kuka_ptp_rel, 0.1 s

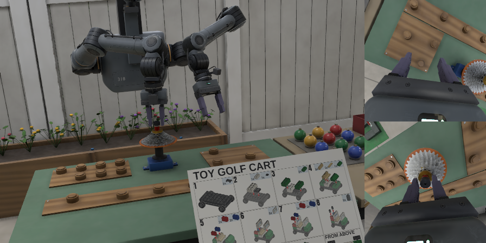R joints 113 -10 -120 50 -79 39 162, 589 14 175, -1 0 -100, 25 97 0, 35. L joints 128 38 -126 113 -66 -6 -5, 557 246 182, 47 12 -88, 26 -97 0, 68. Torso joints 340. Base. Camera 1991 -169 581, -94 19 -28, 21 97 -6

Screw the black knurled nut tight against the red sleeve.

R: PTP_REL {A1 1.73, A2 0.58, A3 -2.56, A4 3.40, A5 4.09, A6 1.82, A7 -8.34}
L: PTP_REL {A1 -0.05, A2 0.00, A3 -0.02, A4 0.03, A5 0.03, A6 -0.06, A7 0.03}
